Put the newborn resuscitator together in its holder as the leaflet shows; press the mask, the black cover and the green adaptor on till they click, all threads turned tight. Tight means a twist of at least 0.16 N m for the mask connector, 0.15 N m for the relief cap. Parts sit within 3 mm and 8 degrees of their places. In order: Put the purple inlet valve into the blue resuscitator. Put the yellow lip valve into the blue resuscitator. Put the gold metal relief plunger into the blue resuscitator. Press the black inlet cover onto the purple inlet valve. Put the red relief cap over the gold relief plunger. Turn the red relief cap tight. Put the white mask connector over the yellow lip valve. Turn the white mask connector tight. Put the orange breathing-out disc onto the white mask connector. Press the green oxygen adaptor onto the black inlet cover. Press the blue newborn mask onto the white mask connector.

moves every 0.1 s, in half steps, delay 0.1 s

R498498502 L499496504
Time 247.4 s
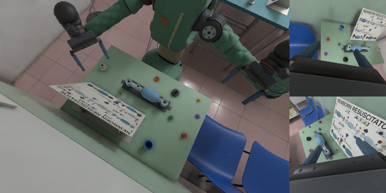C572 R455638330546555430418497443110e400711432 L600625295441563450429488569110e714686326

B496503500
R501496504 B487511500
B476520500
B467528501
L509498504 B461534501
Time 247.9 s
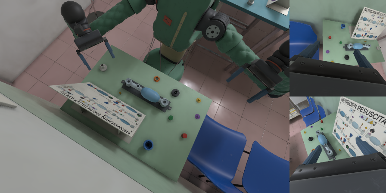C572 R470638334547555431418497443110e412711435 L615625300441563450429488569110e726686330

B457536501
B460533501
L490496502 B466529501
B476521500
B487511501
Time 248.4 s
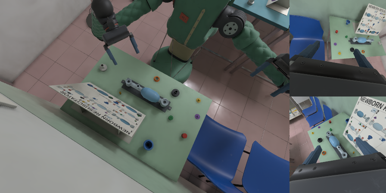C572 R492637339546555430418497443110e436711442 L637625305441563450429488569110e750685336

hold
hold
hold
hold
hold
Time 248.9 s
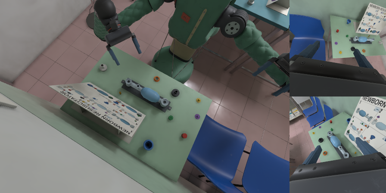C572 R492638339547555431418497443110e438711442 L638625306441563450429488569110e752685337

hold
hold
hold
R501492504 L501492504
R501480504e503486497 L501480504e500484500
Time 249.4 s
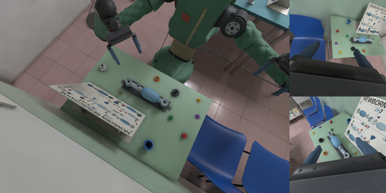C572 R493638339547555431418497443110e438711441 L638625306441563450429488569110e752685337

R500466502e503470497 L501466504e500470500
R499452504e502458498 L499452504e502454502
R499446504e501454494 L499446504e504444501
R498444502e500452492 L498444502e504444501
R500454502e503460495 L500452502e502454500
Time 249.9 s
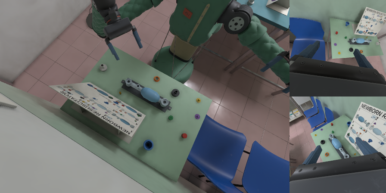C572 R493625339547555431418497443110e437699441 L638613306441563450429488569110e752673337

R500462502e503466497 L500458502e500462500
R498460502e503464497 L498458502e500462500
R499460504e502464500 L499458504e500462500
R499458504e502464500 L499458504e500460502
R499458504e503462497 L501456504e500460502
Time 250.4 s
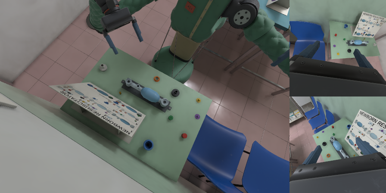C572 R493615339547555431418497443110e437688441 L638603306441563450429488569110e752662337

R498456502e503462497 L501456504e500460502
R500464502e504468501 L499464504e498468500
R501476504e505478503 L498476502e496480501
hold
hold
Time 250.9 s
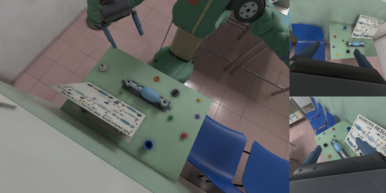C572 R493608339547555431418497443110e438681442 L638596305441563450429488569110e752656337

hold
hold
hold
R489504513 L494510501500500500460
R474514522500502500500 L485528497500500500460
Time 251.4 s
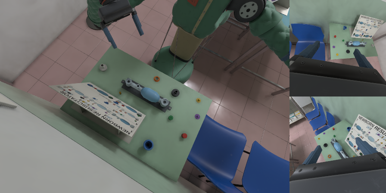C572 R492608340547555431418497443110e437681443 L638597305441563450429488569110e751657337

R457524536502510500500 L473552490500500498460
R444534550504518499500 L463572484501498496460
R438538553506526499500e487526577 L459586481501496496460
R440536553506534499500 L456592479501496494468
R445534547508536498500 L458590477503496493500
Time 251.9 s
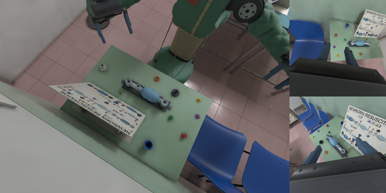C572 R478618351533557425409500460110e433687462 L628617300444566449427490567034e750666339

R445532547508536498500 L458592479503496493500
R445534547507536496500 L456594479502496491500
R445534547507536496500e496510564 L456594479502496491500e511476502
R443534548508536498500 L456594477503496493500e509468496
R447534545508534498500 L458592477503496493500e501466487
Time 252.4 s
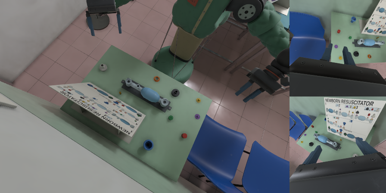C572 R463628364509562422400504492110e431689483 L616643293451571449424494565034e751665340

R445534545508536498500 L458594477503494493500
R445534547508536498500 L456594477503496493500
R446534549508536498500 L456594477503496493500
R447532547508536498500 L458592477503496493500
R447534545508536498500 L458592477500496492500
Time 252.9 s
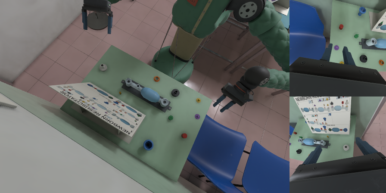C572 R448637376484568428404506526110e431688501 L604670286458575450421497561034e745668335

R447534545508536498500e504500544 L460592478501496494500
R447534547508536498500e505502540 L468588485501496496500
R446532549508536498500e505498538 L479580488501498496500
R447532547508536498500e504494536 L489560496
R447532545508536498500e495472550 L496538501
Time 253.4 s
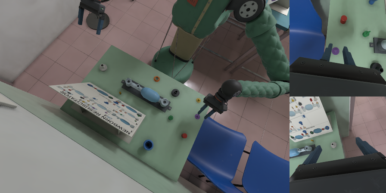C572 R433647388463573442418505558110e432687514 L596693282463578450420500560034e736684334

R449532546507534496500e491452559 L500516502
R447532547508534498500e495464548
R443536548510536498500e497468542
R443538548508534498500e495452550
R444536550506528499500e499452558
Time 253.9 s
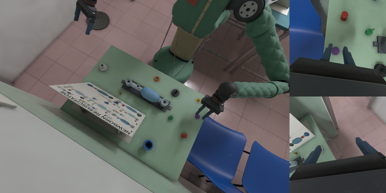C572 R418658400449577462442502581110e430675531 L596696282463578449420500560034e736685335

R446534549504520499500
R457524538502512500500 L502496502
R475514524502504500500
R489506513
hold
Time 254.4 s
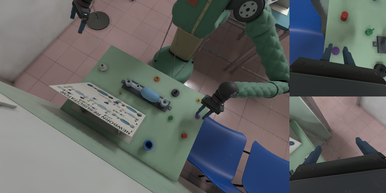C572 R408664409447579469450500587110e432668542 L596696282463578449420500559034e736685335

hold
hold
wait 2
R505494503 L505496503
hold
L504496501
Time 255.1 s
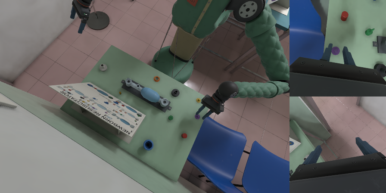C572 R408664409447579469450500587110e432668542 L596695282463578449420500559034e736685335

hold
hold
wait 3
L502512500
L500526498
L500530500
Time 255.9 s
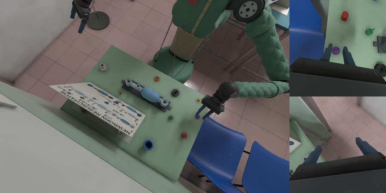C572 R408664409447579469450500587110e432668542 L596697282463578449420500559034e736686336

L502526500
L502514502500498500500
L502502502
hold
L502498500500500500466
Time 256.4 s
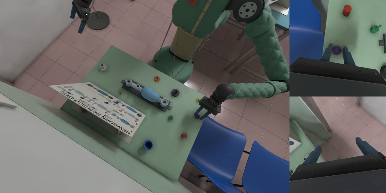C572 R408664409447579469450500587110e432668542 L596702282463578449419500559034e736687337

hold
hold
hold
hold
hold
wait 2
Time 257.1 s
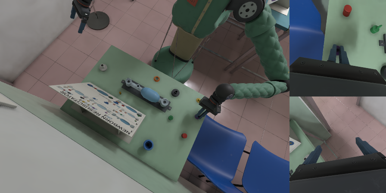C572 R408664409447579469450500587110e432668542 L596702282463578449419500559010e736687337

L500482502
L497466503
L483454508500502500500
L464452514
L439456522500502500500
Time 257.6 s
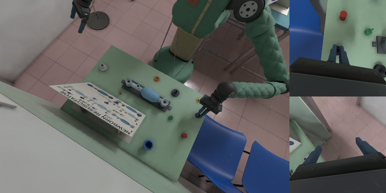C572 R408664409447579469450500587110e432668542 L592694283463578450420500560010e731689333

L418460529500504500500
L411462531498506500500
L409462533500506502500
L413462532500504502500
L411462533500504500500
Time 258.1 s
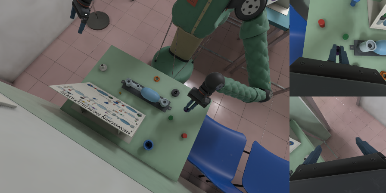C572 R408664409447579469450500587110e432668542 L566683292460578451422500563010e701700321

L413462530500504500500
L411462531500506502500e393494461
L421470530e415474460
L436482525500504500500e430480471
L455506517
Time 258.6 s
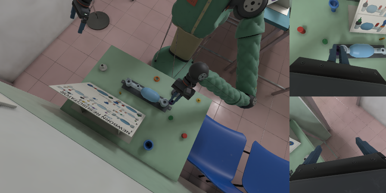C572 R408664409447579469450500587110e432668542 L545676299459578453425500566010e675698311

L474528510500502502500
L491534504
L500528502
L502516502
hold
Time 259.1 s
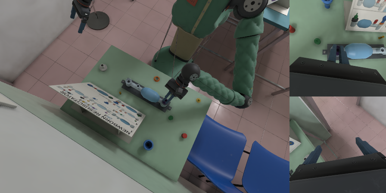C572 R408664409447579469450500587110e432668542 L542684300458578453425500566010e674702313

hold
R502496502
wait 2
L504498499
hold
L504496499
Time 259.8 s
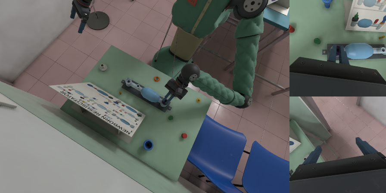C572 R408664409447579469450500587110e432668542 L542684300458578453425500566010e674702313

hold
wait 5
L502500502
L502504502
L502506502
L502504502
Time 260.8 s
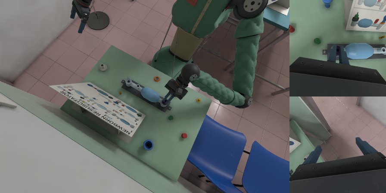C572 R408664409447579469450500587110e432668542 L542684300458578453425500566010e675702313

L502502502
L502502502
L502504500
L502506500
L502504502
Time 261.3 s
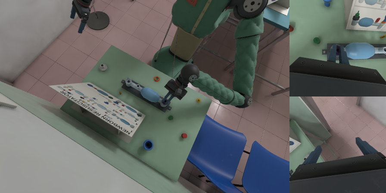C572 R408664409447579469450500587110e432668542 L542686300458578453425500566010e675703314

hold
hold
hold
L504498499500500500513
hold
L502498502
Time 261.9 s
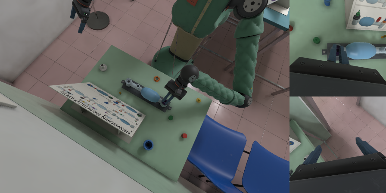C572 R408664409447579469450500587110e432668542 L542687300458578453425500566016e675703314

hold
hold
hold
L502490500
L504474499
L513464501500496500513e492478483
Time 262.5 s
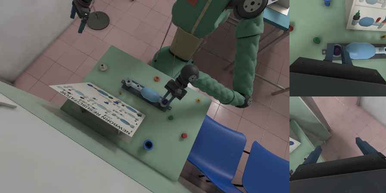C572 R408664409447579469450500587110e432668542 L542684300458578453425500566023e674702313

L526466504500490500500e507460476
L542476505500480500500e527446473
L557492507500472500500e542440476
L566502510500468500500e548434477
L572508510500466500500e549436481
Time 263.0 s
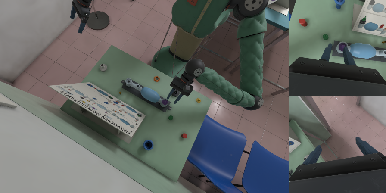C572 R408664409447579469450500587110e432668542 L553681302468578445414500550036e684687307

L574508510500464500500e547436483
L572508508502464500500e540440487
L572508508502464500500e538438487
L572508510500464500500e535440490
L574508510500464500500e533442492
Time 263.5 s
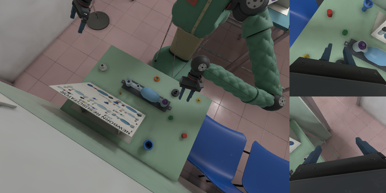C572 R408664409447579469450500587110e432668542 L573684304488577438402500518036e697669303

L574506510502464500500e532444495
L574508510502464500500e530448497
L574508510502464498500e528446498
L572510510502464498500e526448498
L570510509500464500500e525448501
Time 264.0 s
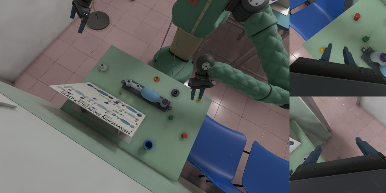C572 R408664409447579469450500587110e432668542 L594687307512577438402500481036e706654303

L561518507500468500500e523452501
L548532505502472500500e514460499
L532540505502482500500e503470497
L515536503500492500500e495478495
L504522501e490484494
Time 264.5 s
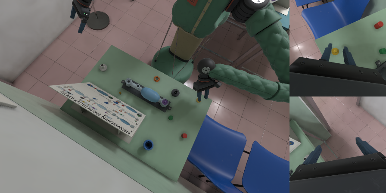C572 R408664409447579469450500587110e432668542 L603695308523577441407500464036e710644303

L502508502
hold
hold
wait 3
L500498500
hold
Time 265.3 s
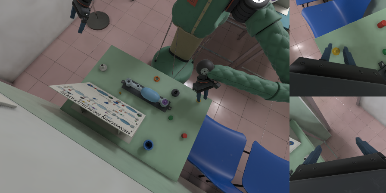C572 R408664409447579469450500587110e432668542 L603696308523578441407500464036e710643303

hold
hold
L502512502
L500524502
L500528502
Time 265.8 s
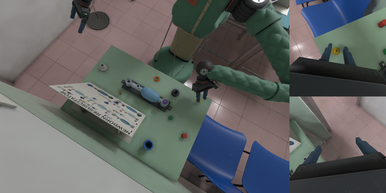C572 R408664409447579469450500587110e432668542 L603699308523577441407500464036e710644302

L502524502
L504514501
hold
hold
L502498500500500500464
hold
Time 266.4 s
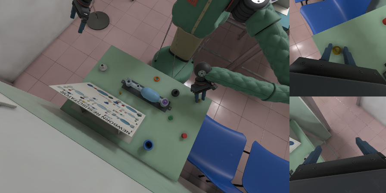C572 R408664409447579469450500587110e432668542 L603703308523578441407500464036e710646303

hold
L502498502
hold
hold
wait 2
L500482500
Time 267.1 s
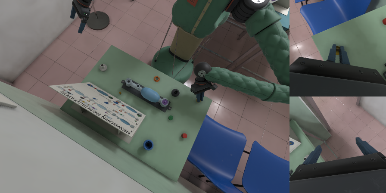C572 R408664409447579469450500587110e432668542 L603703308523578441407500464012e710646303

L496464501
L479458507500504500500e474478483
L456460512500510500500e450460470
L429468514500520500500e422442462
L410476519502528500500e411456463
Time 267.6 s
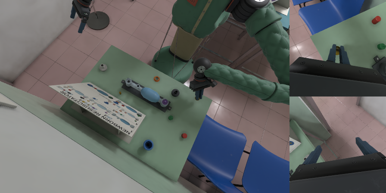C572 R408664409447579469450500587110e432668542 L593694310518577439404500471012e700637297

L402478520502534500500e411476469
L403480522500538502500e419490477
Re500512490 L404480522500538502500e423490479
L404480522500538502500e428486482
L402482520500538502500
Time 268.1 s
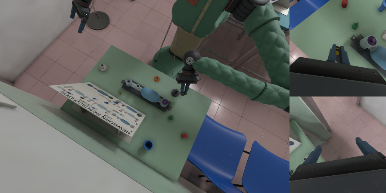C572 R408664409447579469450500587110e432668542 L566689316497578438400501505012e677632291

L404478520500538502500
L404480522500538500500e436488488
Re498506492 L404480520498538500500e435486492
L404478520500538502500e436488496
L404478520500538502500e439486495
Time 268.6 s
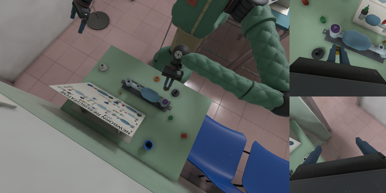C572 R408663409447579469450500587110e432668542 L539683321476578442408501539012e659628288

L404482522500538502500e442500497
L403480522500538502500e446518498
L404478520500538502500e447514500
L404480520500538502500e443498501
L406480519500538502500
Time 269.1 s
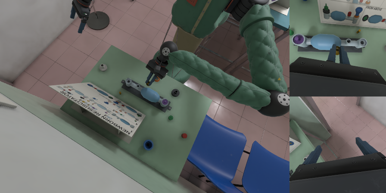C572 R408664409447579469450500587110e432668542 L509679327456578456430501571012e644627288

L404478522500538502500
L408482521500534502500
L418490517500528502500e442502507
L441510511500518502500e454508506
L465530508500512502500
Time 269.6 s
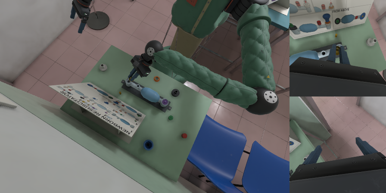C572 R408664409447579469450500587110e432668542 L488677332446578468449500586012e629626290

L486540503
L500530500
L504516499
hold
hold
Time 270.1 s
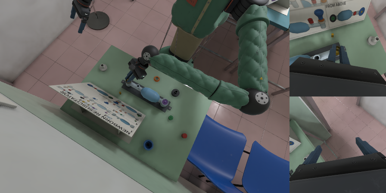C572 R408664409447579469450500587110e432668542 L486684332445578470452500588012e628631290

hold
hold
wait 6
L504498501
L504502501
L504504501
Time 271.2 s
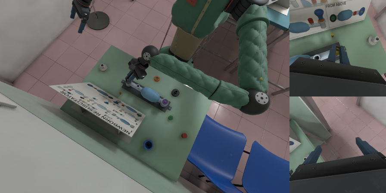C572 R408664409447579469450500587110e432668542 L486685332445578470452500588012e628631290

hold
L502500502
L502502502
L502504500
L502504500
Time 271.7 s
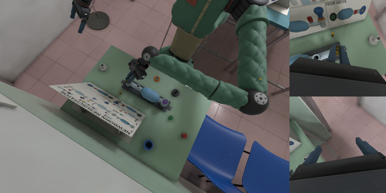C572 R408664409447579469450500587110e432668542 L486686332445578470452500588012e628632290

L502504502
hold
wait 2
L504498499500500500513
hold
hold
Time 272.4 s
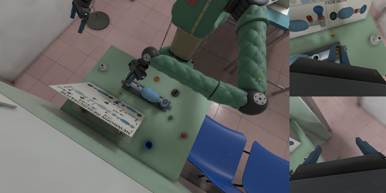C572 R408664409447579469450500587110e432668542 L486687332445578470452500588012e628633290

hold
hold
hold
L502488502
L502474502e490486502
L500464498500506500509e496480501
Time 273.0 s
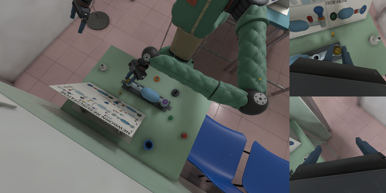C572 R408664409447579469450500587110e432668542 L486685332445578470452500587025e628631290

Re500512490 L497462495500516500500e508480498
L491470490500526502500e518484496
L486478485500532502500e518492496
L483488481500534502500e514498497
L481498478500536502500
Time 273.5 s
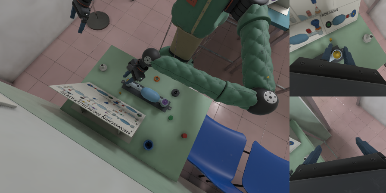C572 R408664409447579469450500587110e432669542 L483679329439577484474500596034e633627289

L480502476500536502500
L481506478500536502500
L481508480501534504500
L483508481501534504500
L486510483498534502500e488516503
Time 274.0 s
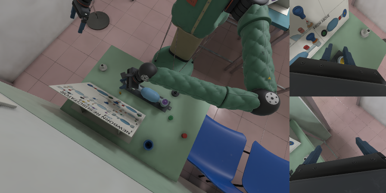C572 R408664409447579469450500587110e432668542 L477681323436576505507499600034e635629289

Re500506492 L488514484498536502500e484520502
L491518490501536504500
L492526492500536502500
L492520492500534502500
L497528495500530502500
